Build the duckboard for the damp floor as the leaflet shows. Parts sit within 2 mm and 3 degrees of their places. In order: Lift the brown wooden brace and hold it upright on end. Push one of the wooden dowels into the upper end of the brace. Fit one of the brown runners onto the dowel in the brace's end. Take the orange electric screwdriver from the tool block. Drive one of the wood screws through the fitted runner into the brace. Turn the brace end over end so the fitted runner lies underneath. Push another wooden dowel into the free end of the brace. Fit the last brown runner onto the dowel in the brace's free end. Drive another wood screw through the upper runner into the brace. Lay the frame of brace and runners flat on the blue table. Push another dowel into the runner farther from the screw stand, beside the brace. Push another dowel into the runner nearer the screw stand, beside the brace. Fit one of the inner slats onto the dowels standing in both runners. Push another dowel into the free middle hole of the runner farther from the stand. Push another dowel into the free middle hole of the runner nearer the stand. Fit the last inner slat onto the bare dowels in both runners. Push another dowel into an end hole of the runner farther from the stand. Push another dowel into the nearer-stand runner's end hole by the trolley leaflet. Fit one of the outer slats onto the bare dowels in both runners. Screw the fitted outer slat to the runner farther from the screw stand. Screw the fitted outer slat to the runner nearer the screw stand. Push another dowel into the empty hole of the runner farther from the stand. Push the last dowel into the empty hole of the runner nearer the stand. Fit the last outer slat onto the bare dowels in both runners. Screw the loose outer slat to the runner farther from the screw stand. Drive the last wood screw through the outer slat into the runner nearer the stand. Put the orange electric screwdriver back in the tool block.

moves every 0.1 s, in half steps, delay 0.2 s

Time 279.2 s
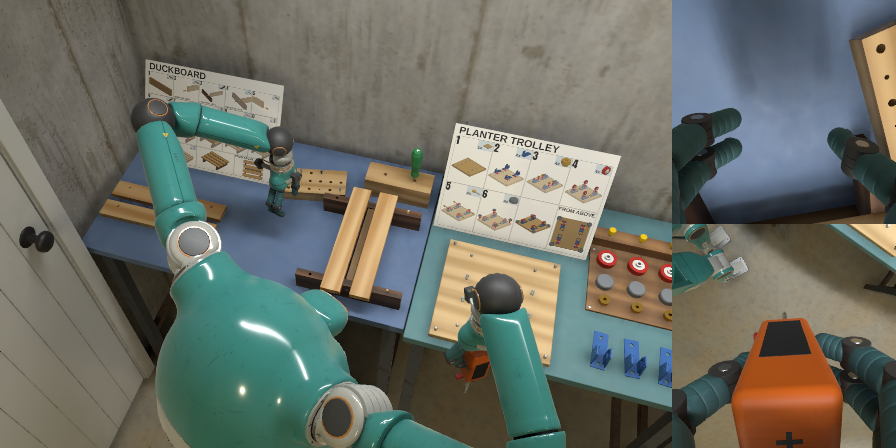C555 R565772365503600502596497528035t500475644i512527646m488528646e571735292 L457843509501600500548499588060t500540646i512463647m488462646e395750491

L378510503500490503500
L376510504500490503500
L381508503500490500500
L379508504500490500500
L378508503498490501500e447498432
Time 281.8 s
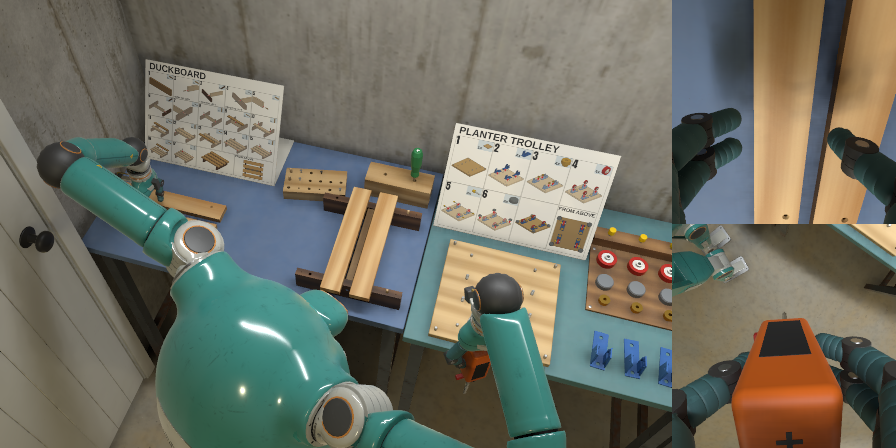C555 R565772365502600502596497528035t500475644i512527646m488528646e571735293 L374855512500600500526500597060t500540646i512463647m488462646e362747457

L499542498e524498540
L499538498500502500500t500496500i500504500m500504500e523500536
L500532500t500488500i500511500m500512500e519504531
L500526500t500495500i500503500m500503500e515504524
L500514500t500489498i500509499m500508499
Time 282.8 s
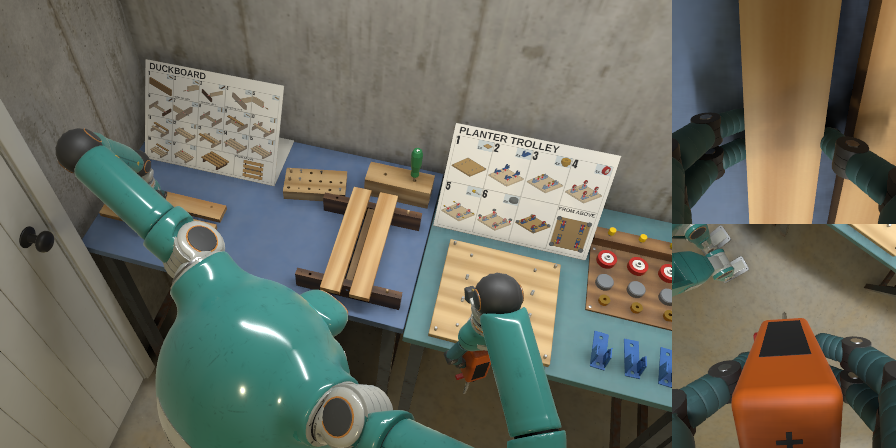C555 R565772365502600502596497528035t500475644i512527646m488528646e571735293 L373867511500600500528500596045t500531645i512469647m488469646e368747468

hold
L500468500
L507436499500502500500
L537426491500510500500
L573432484500520500500
L599446480500526500500
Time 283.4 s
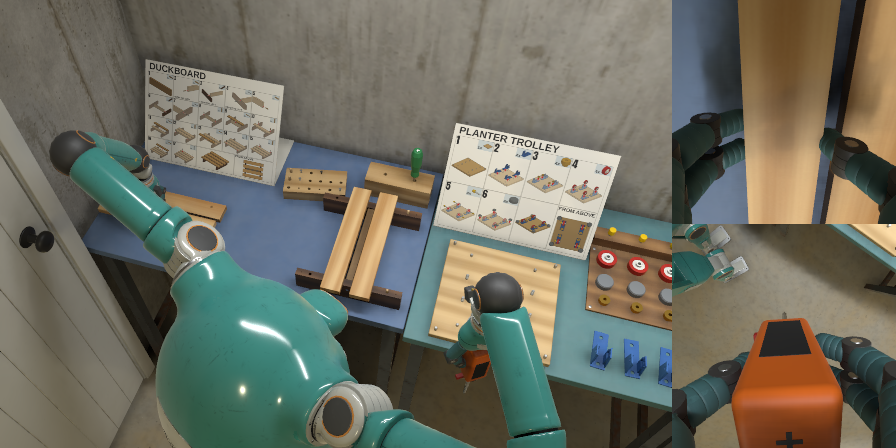C555 R565772365502600502596497528035t500475644i512527646m488528646e571735293 L376856511500600500531500595045t500531645i512469647m488469646e365743461

L611460478500528500500e499496496
L618466477500530500500e502504509
L618466477500532500500e509506519
L617468476499532498500e516510531
L618468477499530498500e521514540
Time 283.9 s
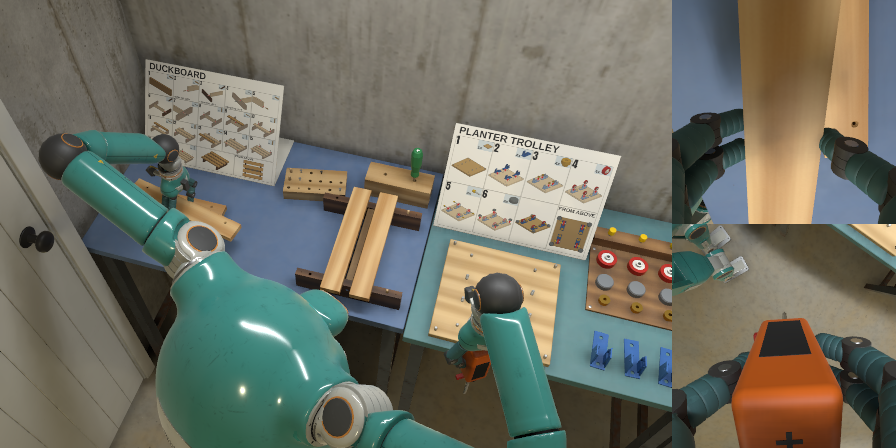C555 R565772365502600502596497528035t500475644i512527646m488528646e571735293 L402845506500600500552500585045t500531645i512469647m488469646e365742460

L618474477499530498500
L619482476499530498500
L619490476499530498500
L621496477500532500500
L619500476500532500500
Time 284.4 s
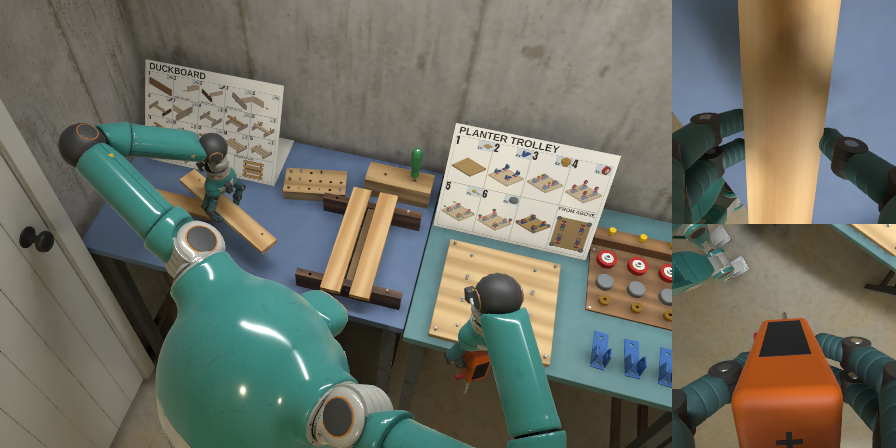C555 R565772365502600502596497528035t500475644i512527646m488528646e571736293 L437839498500600500576500565045t500531645i512469647m488469646e375747475

L621500475500530497500
L622500476500530497500e599526568
L622498476500530500500
L619498476500530500500
L621500475499530498500
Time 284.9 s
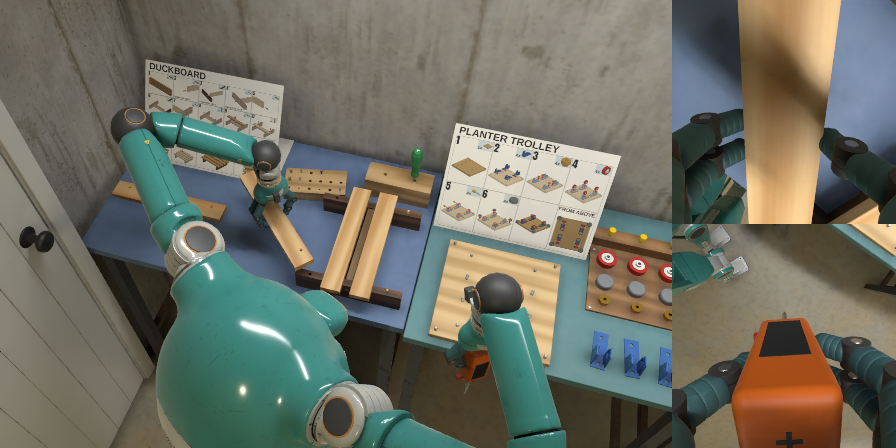C555 R565772365503600502596497528035t500475644i512527646m488528646e571735293 L467839493501600500591500542045t500531645i512469647m488469646e399754494

L619498476499530498500
L619498476500532500500
L621498475502532499500e621516509
L619500476502530499500e618512498
L619498476500530497500e617514488
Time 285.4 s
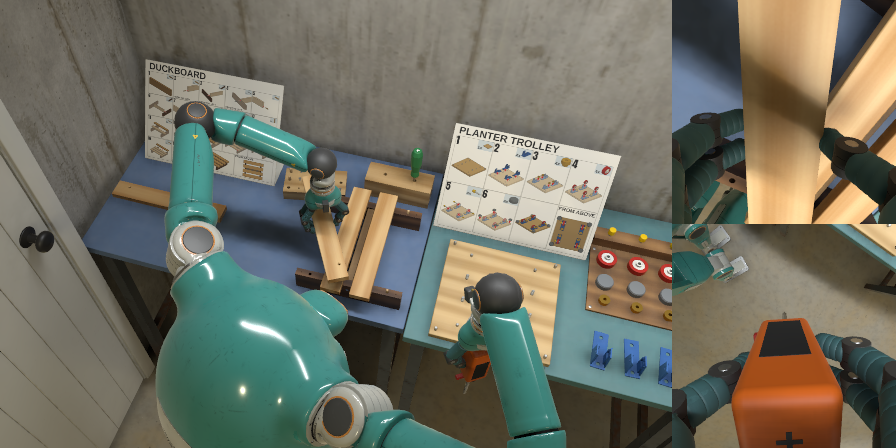C555 R565772365503600502596497528035t500475644i512527646m488528646e571735293 L502839485500600499599500512045t500531645i512469647m488469646e431761501

L619500476499530498500e615518480
L619498476500530500500
L618500474502530499500
L609504477502528499500
L592512481499524498500
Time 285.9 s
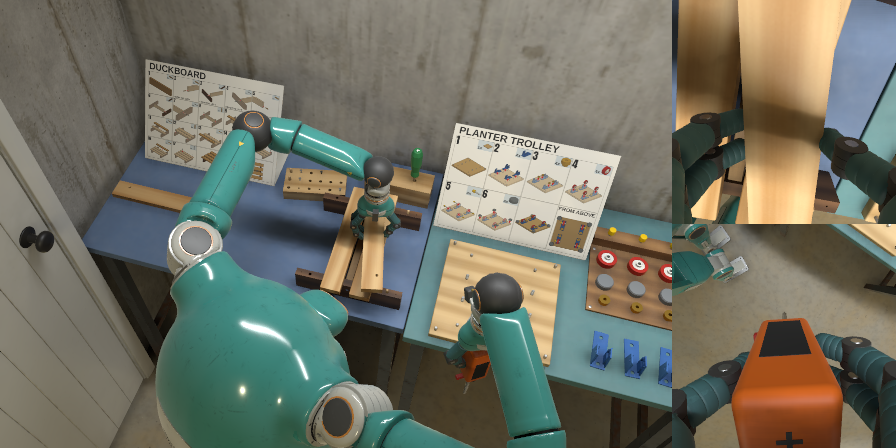C555 R565772365502600502596497528035t500475644i512527646m488528646e571735293 L534839479500600499599500484045t500531645i512469647m488469646e463765495

L556524488499516498500
L520534499
L500526503502500499500
L498510501
hold
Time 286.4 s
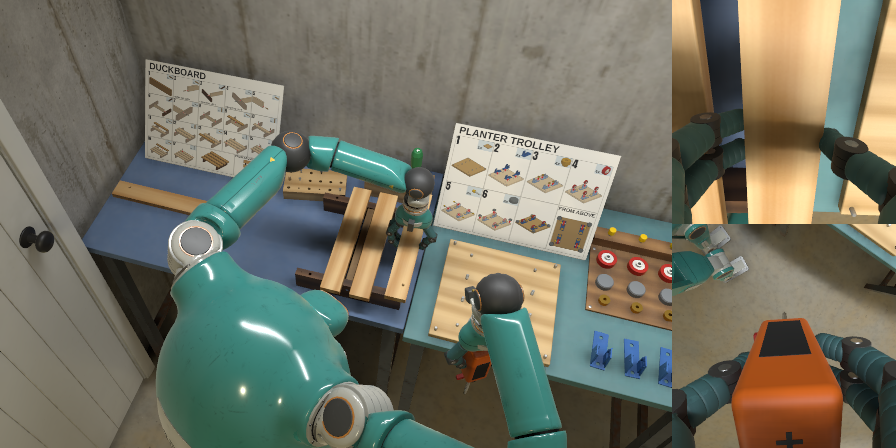C555 R565772365502600502596497528035t500475644i512527646m488528646e571735293 L547845476500600499596500472045t500531645i512469647m488469646e475771488

hold
L487506503
L475512508501500502500
L480514507
L491512502501500502500
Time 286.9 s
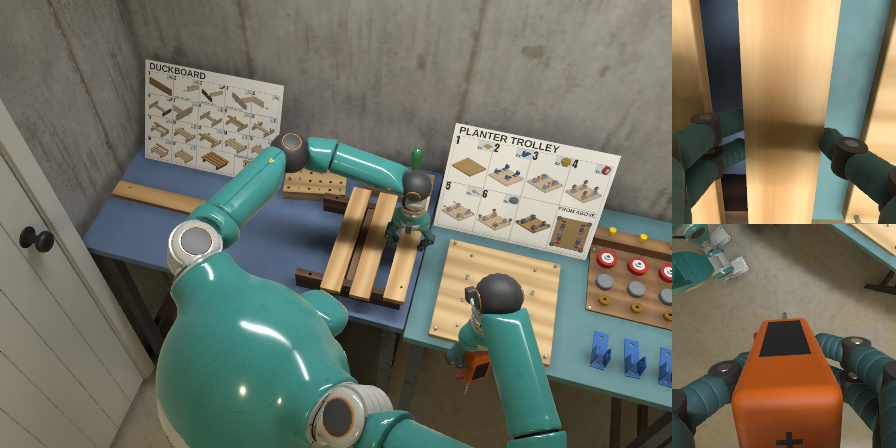C555 R565772365502600502596497528035t500475644i512527646m488528646e571735293 L544847477499600499596500472045t500531645i512469647m488469646e473771489

hold
L502502499
hold
hold
hold
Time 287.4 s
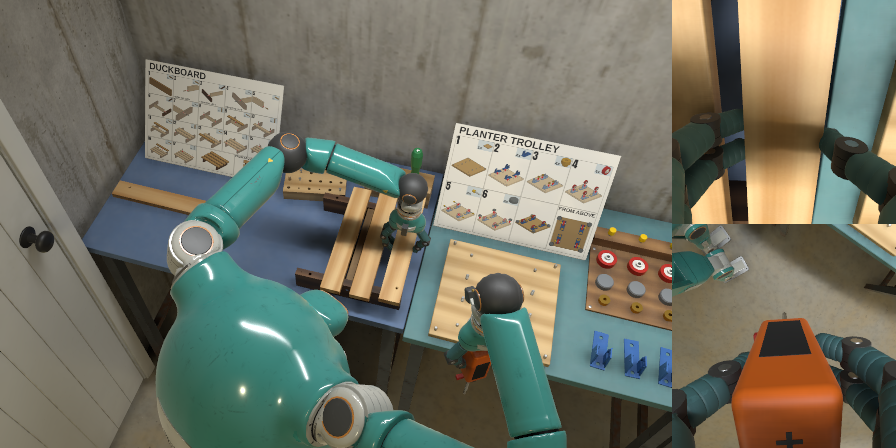C555 R565772365502600502596497528035t500475644i512527646m488528646e571735293 L544848477499600500596501472045t500531645i512469647m488469646e473772490

hold
L500502500
L498504501
L498506501
hold
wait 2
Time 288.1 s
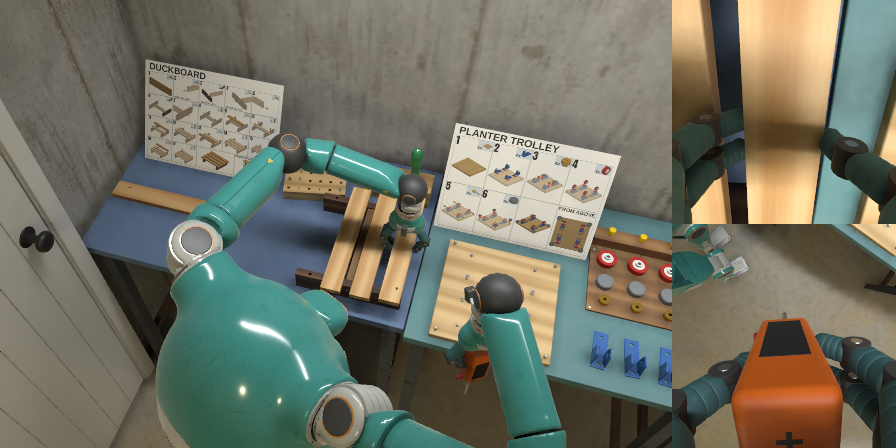C555 R565772365502600502596497528035t500475644i512527646m488528646e571735293 L544849477499600500596501472045t500531645i512469647m488469646e473773490

L500502497
L500504497500498500500t500463484i500533488m500532489
L499510498
L500512500
L499516498
L500520500
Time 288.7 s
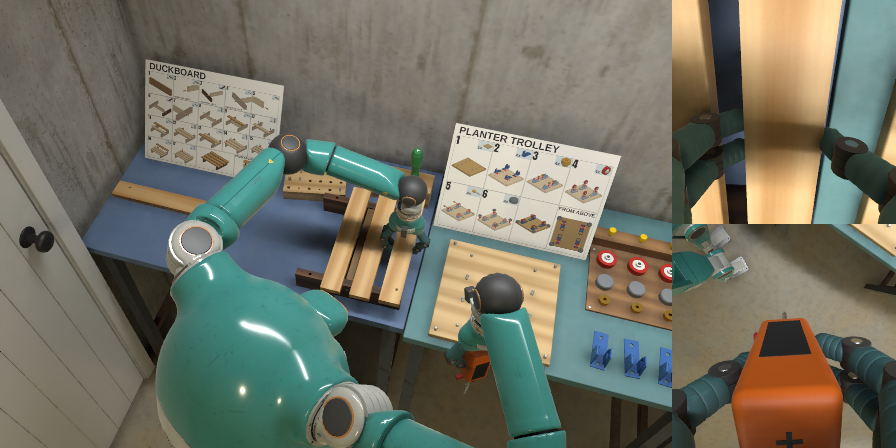C555 R565772365502600502596497528035t500475644i512527646m488528646e571735293 L544850477499600500596501473045t500531645i512469646m488469646e473773489

L500524500
L499526498
L499526498t500462483i500532489m500531490
hold
hold
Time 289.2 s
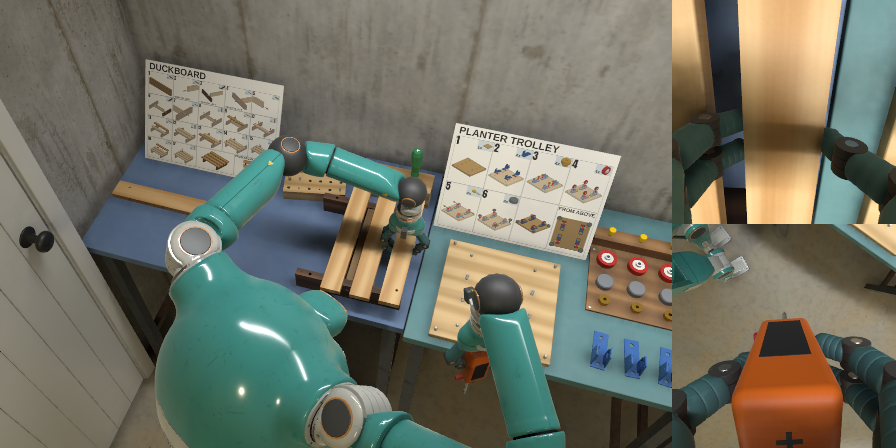C555 R565772364502600502596497528035t500475644i512527646m488528646e571735293 L544851477499600500596501473045t500531644i512468646m488469646e473774489

hold
L499514498t500480494i500517496m500517496
L499504498t500501500i500501500m500501500
L499502498t500502500i500499500m500499500
L500498500t500502500i500498500m500498500
L502474499500500497500t500503500i500497500m500497500
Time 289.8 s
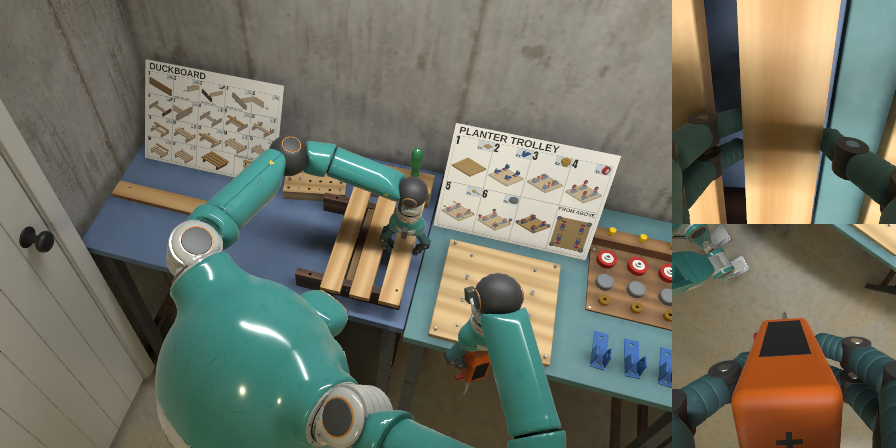C555 R565772365502600502596497528035t500475644i512527646m488528646e571736293 L544851477498600500596502473049t500533644i512466646m488467646e474774489

L499450496i500497500
L492460478m500498500
L485488458t500497501i500504500m500504500
L482502449500500500500t500489501i500512500m500512500
L484500451t500489501
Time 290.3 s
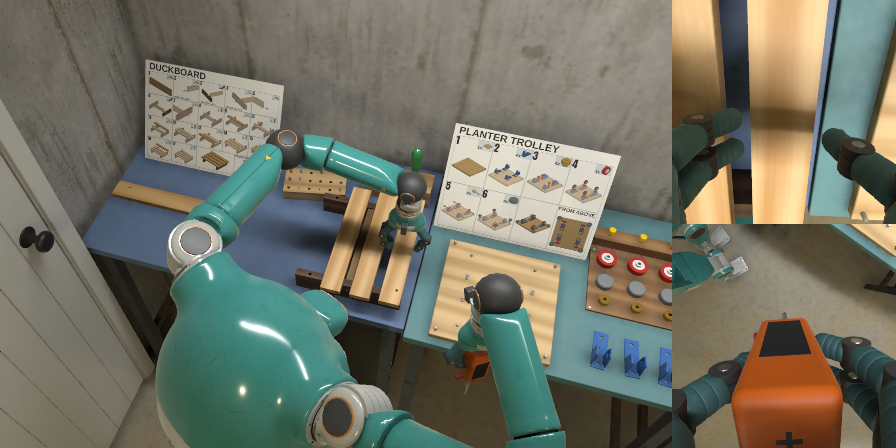C555 R565772365502600502596497528035t500475644i512527646m488528646e571735293 L542844471500600500596500473051t500534645i512466646m488466646e472770490

L482500449t500489500i500512500m500511500
L482502449t500499500i500504500m500504500
L482502449t500490497i500507498m500507498
L482500449t500497500i500503500m500502500e506492495
L484500448t500497501i500504501m500503501e508490493
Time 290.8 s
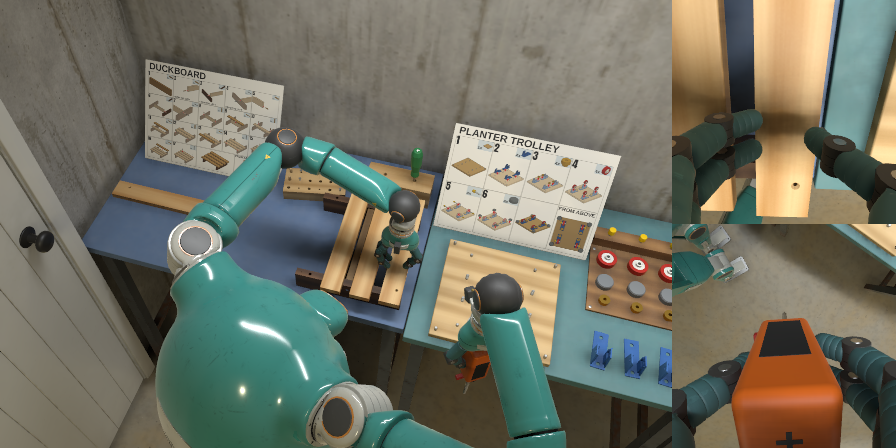C555 R565772365502600502596497528035t500475644i512527646m488528646e571735293 L538844459500600500596500473027t500522645i512478646m488478646e472769490

L485502449t500500501i500503501m500502501
L486512456i500501500m500501500
L488520468t500485494i500511496m500511496
L493526482t500499500i500501500m500502500
L498528494t500494498i500506499m500505499
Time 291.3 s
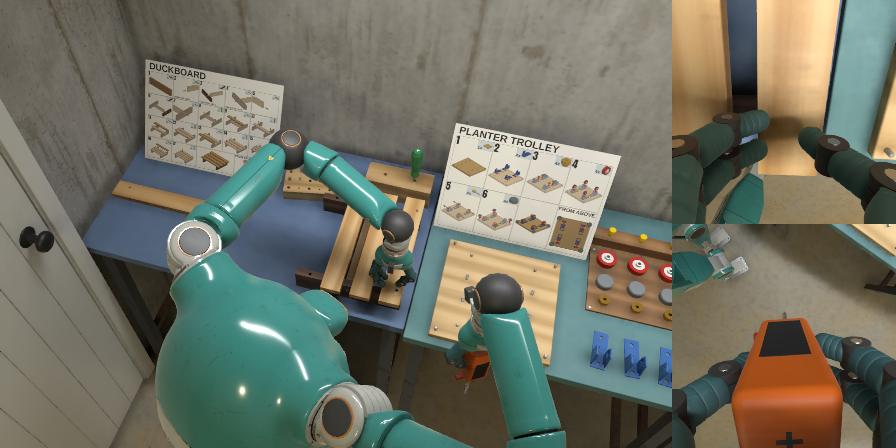C555 R565772365502600502596497528035t500475644i512527646m488528646e571735293 L534846447500600500596500473015t500515644i512484646m488483645e475768488

L500526500t500507503i500496502m500497502
L500532500t500506502i500496502m500496502
L500530500t500508503i500495503m500495503
Lt500509503i500494503
Lt500510504i500493504m500494504
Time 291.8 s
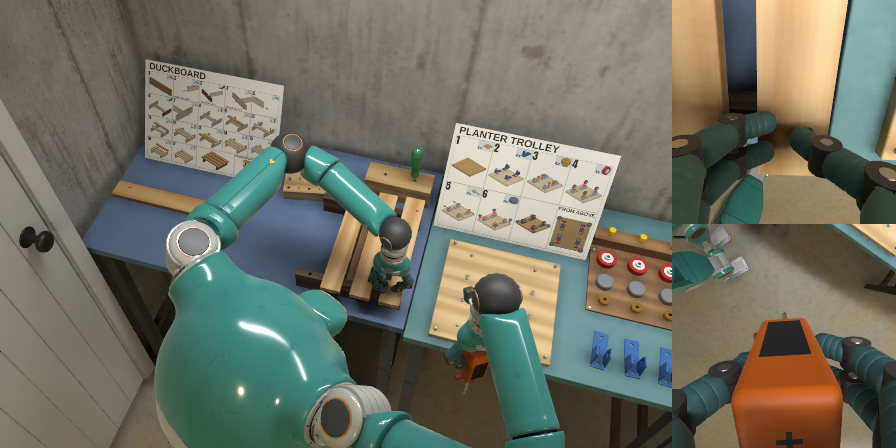C555 R565772364502600502596497528035t500475644i512527646m488528646e571735293 L534849446500600501596500473009t500513643i512487644m488486644e475770488

Lt500511504
L500522500t500515504i500489504m500490504
L500498500t500516504i500488504m500489504
L501476507t500515504i500487504m500489504
L512472545t500511503m500491503
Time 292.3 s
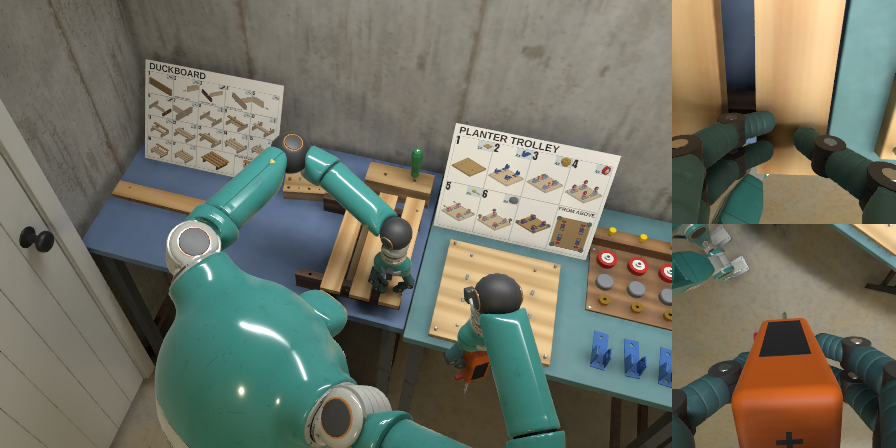C555 R565773365502600502596497528035t500475644i512527646m488528646e571735293 L534848446500600500596500473020t500520645i512483646m488483646e475770488

L522480584t500497499i500501499m500501499
L528496605t500492498i500505498m500505498
L529500610i500506498
L530500611m500503499
L531500608
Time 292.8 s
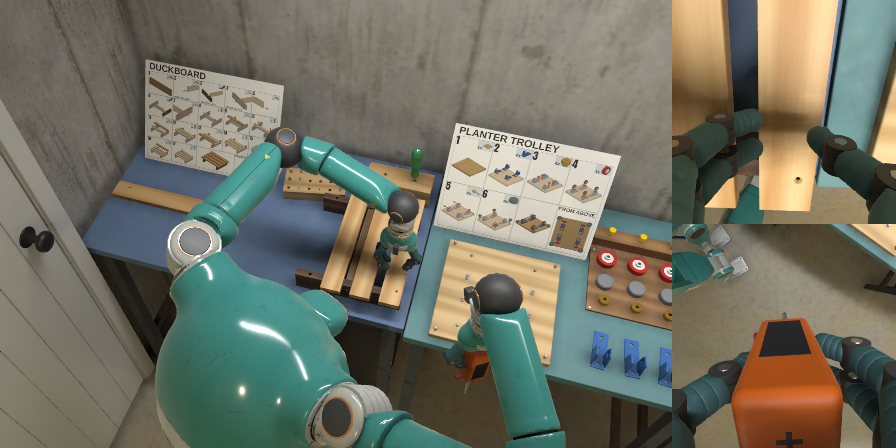C555 R565772365503600502596497528035t500475644i512527646m488528646e571735292 L540844467500600500596500473027t500523646i512479647m488479647e471769491

L529500610
L529500610t500499500
L531500608
L530504601
L523514578
